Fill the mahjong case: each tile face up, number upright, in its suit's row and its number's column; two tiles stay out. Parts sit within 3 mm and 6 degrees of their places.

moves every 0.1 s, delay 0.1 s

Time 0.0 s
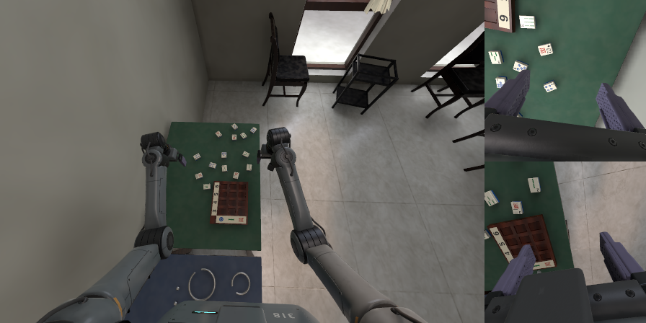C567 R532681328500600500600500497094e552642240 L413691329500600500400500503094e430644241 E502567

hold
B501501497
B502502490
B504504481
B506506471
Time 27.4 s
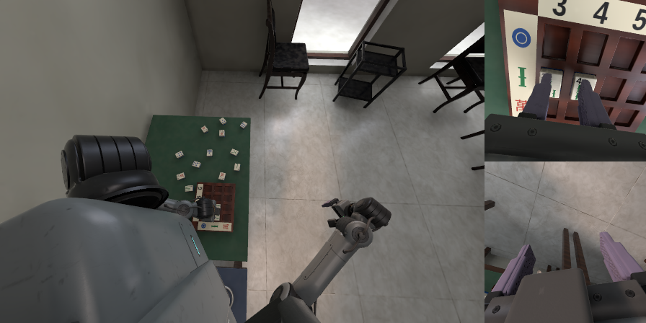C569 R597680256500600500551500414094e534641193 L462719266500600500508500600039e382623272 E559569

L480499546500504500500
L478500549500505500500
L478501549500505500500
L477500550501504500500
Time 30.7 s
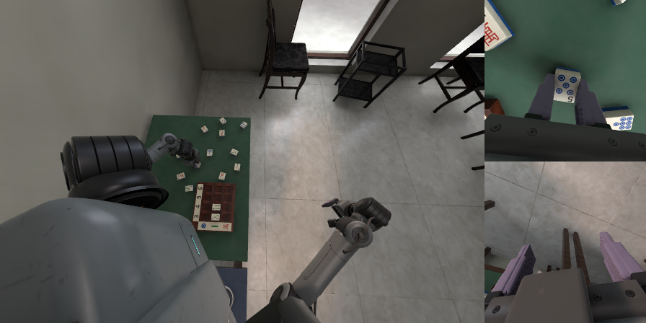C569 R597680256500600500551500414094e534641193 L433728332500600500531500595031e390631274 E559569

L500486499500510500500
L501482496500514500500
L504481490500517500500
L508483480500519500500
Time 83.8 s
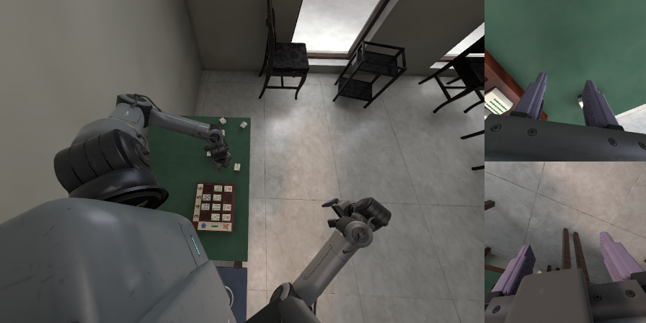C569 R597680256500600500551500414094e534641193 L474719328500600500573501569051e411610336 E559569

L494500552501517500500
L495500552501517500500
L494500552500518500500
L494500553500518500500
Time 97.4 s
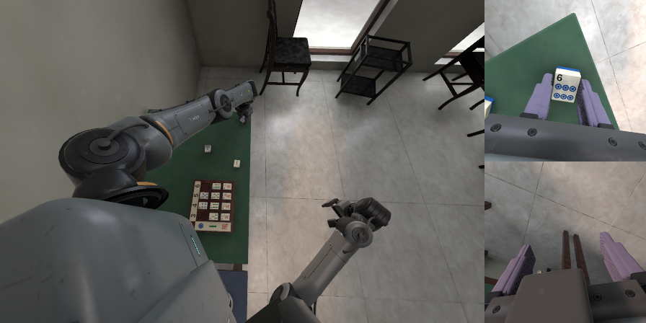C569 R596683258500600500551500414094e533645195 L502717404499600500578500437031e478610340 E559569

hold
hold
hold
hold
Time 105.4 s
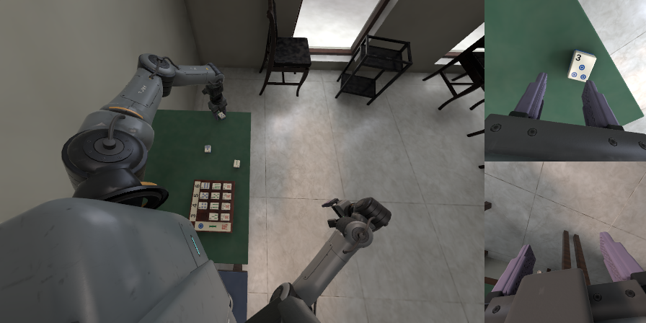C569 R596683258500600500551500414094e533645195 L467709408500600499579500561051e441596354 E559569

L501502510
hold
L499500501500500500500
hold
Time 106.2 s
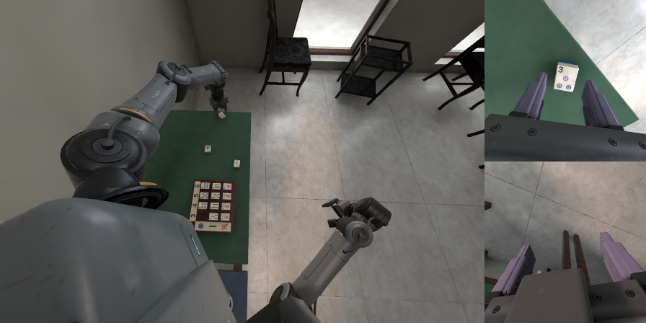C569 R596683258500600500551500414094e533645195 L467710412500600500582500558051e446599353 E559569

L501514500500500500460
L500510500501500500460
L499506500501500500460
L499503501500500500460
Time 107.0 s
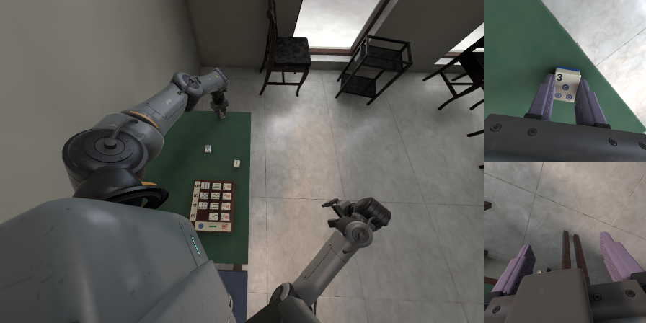C569 R596683258500600500551500414094e533645195 L468717412500600500582500558031e453605350 E559569

hold
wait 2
L500494499500498500500
L500487498500496500500
L498482495500494500500
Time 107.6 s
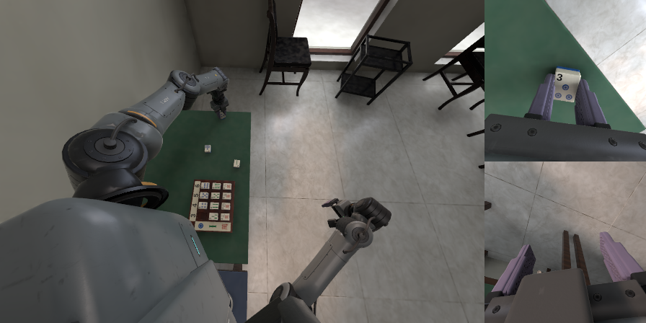C569 R596683258500600500551500414094e533645195 L468714411500600500580500560031e449602352 E559569

L498481488499493500500
L497483477499492500500
L497486466500492500500
L495489456500492499500
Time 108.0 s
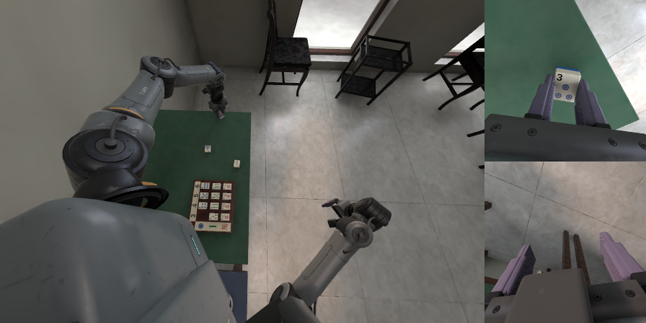C569 R596683258500600500551500414094e533645195 L467707404499600500573500568031e436595355 E559569

L495493449499492499500
L495497446499493500500
L495500445499493500500
L495501446499492500500
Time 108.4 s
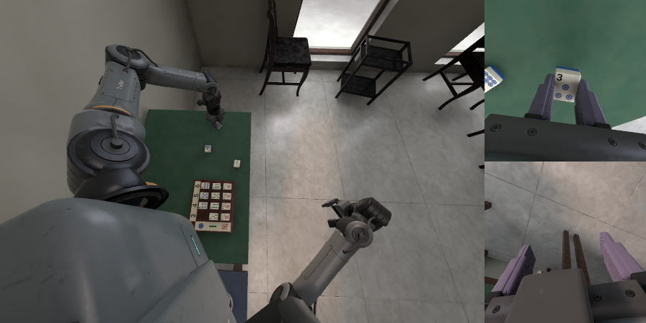C569 R596683258500600500551500414094e533645195 L464705382500600501565500576031e418586353 E559569

L494500446499492500500
L494500446500492500500
L494500447500493500500
L494500447499493500500
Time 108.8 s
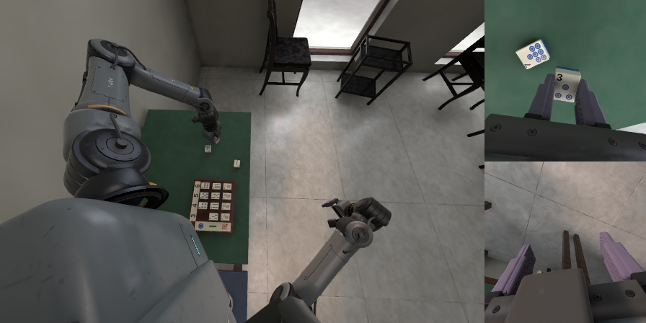C569 R596683258500600500551500414094e533645195 L461705356500600501554500584031e410581351 E559569

L494500448499492500500
L495501447500492499500
L495501447500492499500
L494500447499492500500
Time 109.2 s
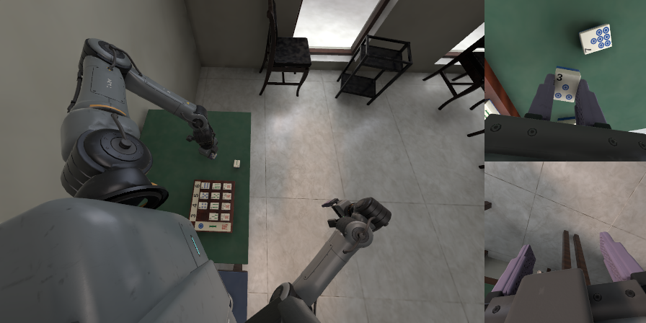C569 R596683258500600500551500414094e533645195 L459705335500600501544499590031e408581351 E559569

L494500447499493500500
L494500447500493500500e507512501
L494500447500492500500
L495500448500492500500
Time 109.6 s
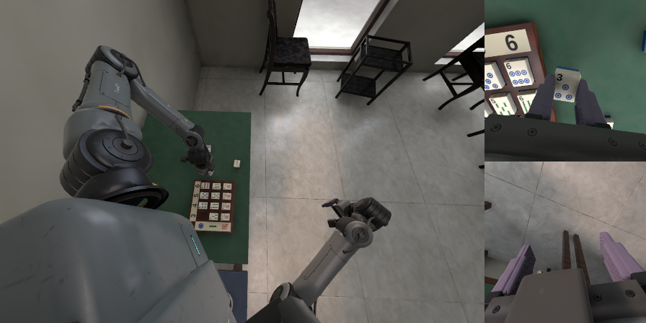C569 R596683258500600500551500414094e533645195 L456705312500600500534500594031e410586350 E559569

L494500447499492500500
L494500447499492500500
L494500448500493500500
L494501447500493500500
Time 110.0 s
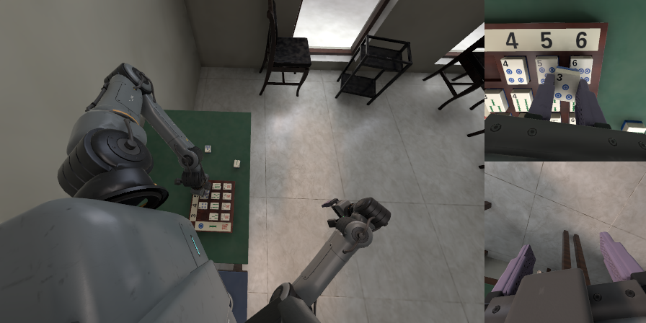C569 R596683258500600500551500414094e533645195 L453705285500600500520500598031e415601348 E559569

L494502448500492500500
L495502453500492500500e515537484
L496503460500493500500e514532484
L497503471500494500500e509523487
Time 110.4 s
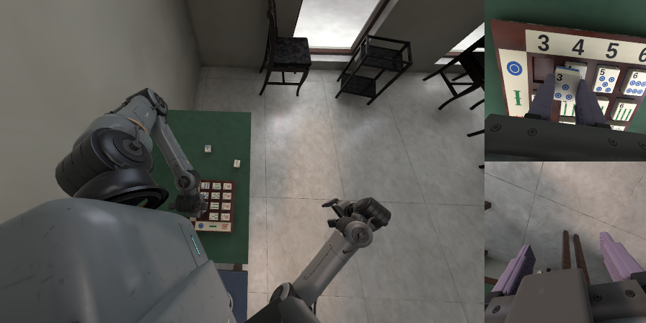C569 R596683258500600500551500414094e533645195 L451706267500600500510500599031e420613343 E559569

L497502481499495500500e506514490
L499501492e504506495
L500500498500499500500e501502498
L500500500
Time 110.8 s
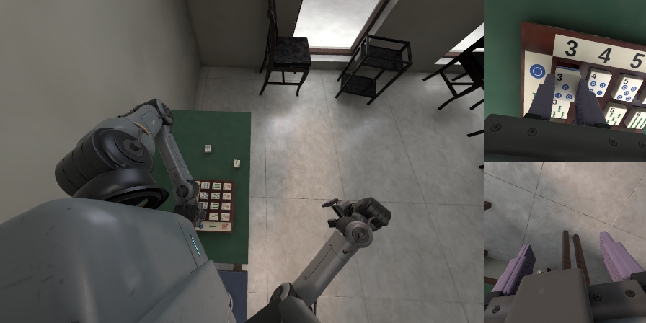C569 R596683258500600500551500414094e533645195 L450706260500600500504500600031e423620339 E559569

hold
hold
L501505500
L501510500
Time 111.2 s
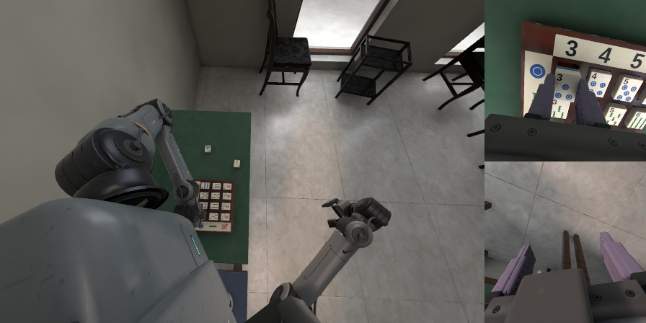C569 R596683258500600500551500414094e533645195 L450707259500600500504500600031e423620339 E559569

L501512500
L500511501
L500508501
L500506500500500500510
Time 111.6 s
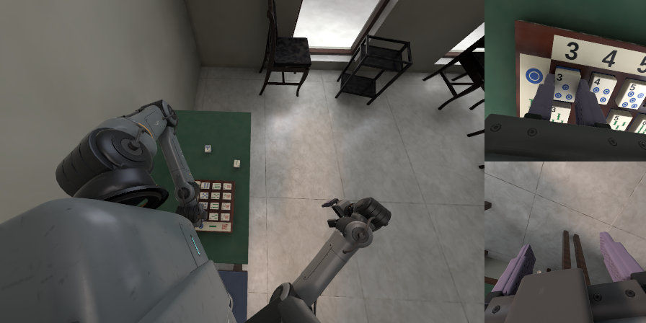C569 R596683258500600500551500414094e533645195 L450712260500600500504500600031e427621339 E559569

L500503500500501500508
hold
hold
hold
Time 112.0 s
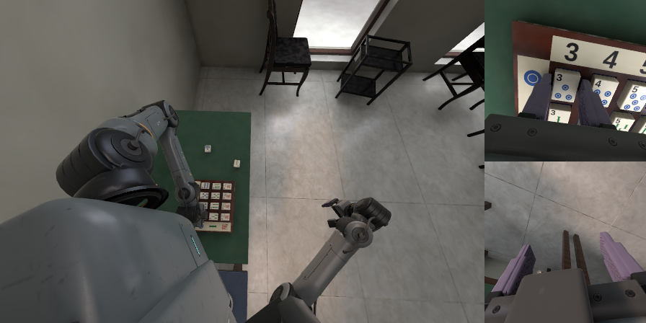C569 R596683258500600500551500414094e533645195 L451713260500600500505500600039e428622339 E559569

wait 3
L500493500
L500487499
L498485494
L496485485500500500540
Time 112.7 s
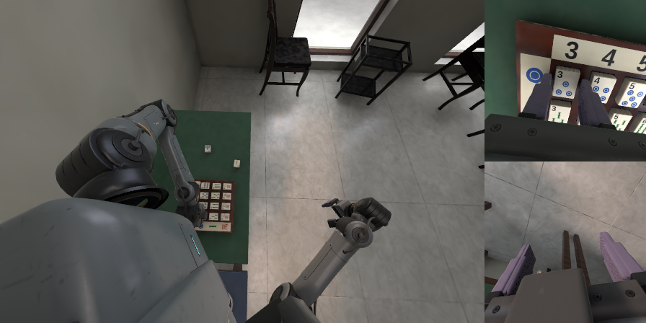C569 R596683258500600500551500414094e533645195 L451710260500600500505500600039e426621339 E559569

L493487472500499500540
L489488461500499500540
L488489456500500500540
L488489457500501500540e513531468
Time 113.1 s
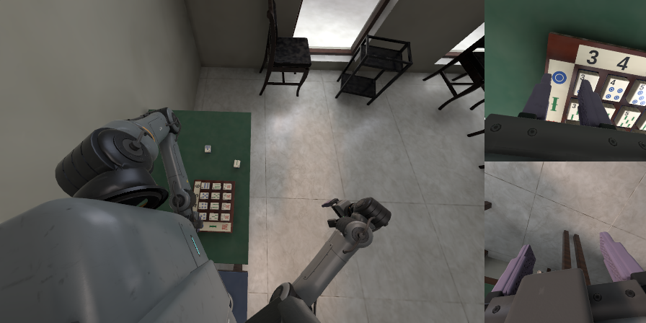C569 R596683258500600500551500414094e533645195 L447704248500600500504500600039e430628334 E559569

L490491466500500500540e505524471
L494494477500500500540e503515480
L497497490500500500540e501507490
L499499498500500500532e500502497
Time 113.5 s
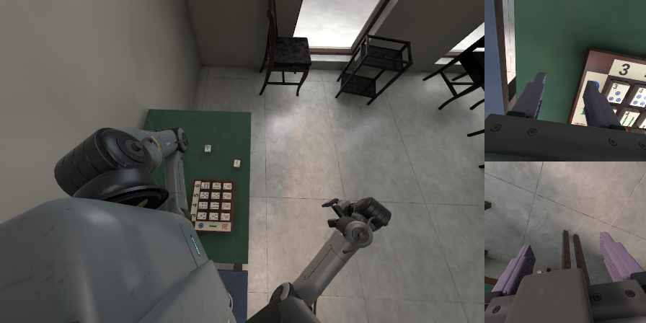C569 R596683258500600500551500414094e533645195 L443700233500600500504500600069e434639322 E559569

hold
L500500500
hold
hold
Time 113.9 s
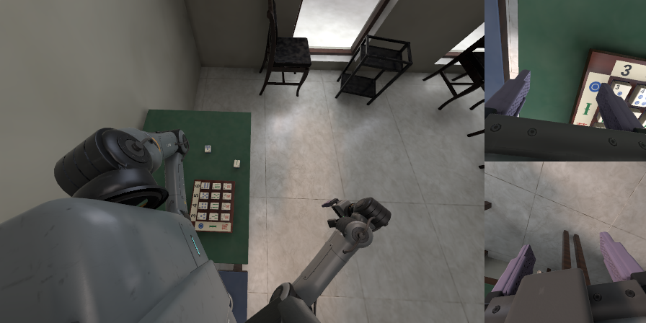C569 R596683258500600500551500414094e533645195 L443700233500600500504500600093e434639322 E559569

hold
hold
hold
hold
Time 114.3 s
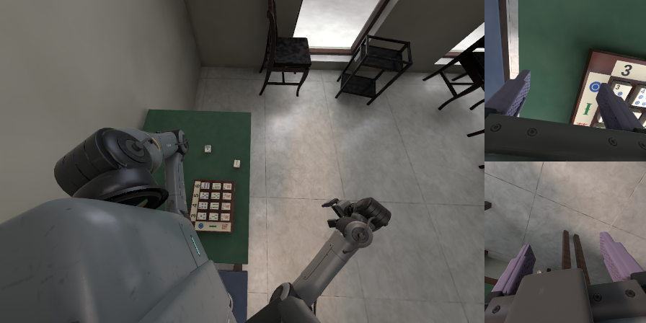C569 R596683258500600500551500414094e533645195 L443700232500600500504500600093e434639322 E559569

hold
hold
hold
hold
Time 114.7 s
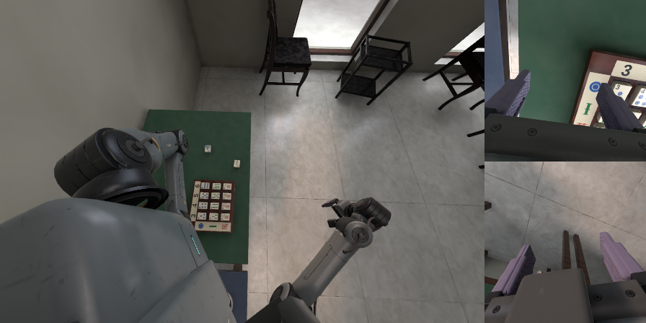C569 R596683258500600500551500414094e533645195 L443700232500600500504500600093e434639322 E559569

done
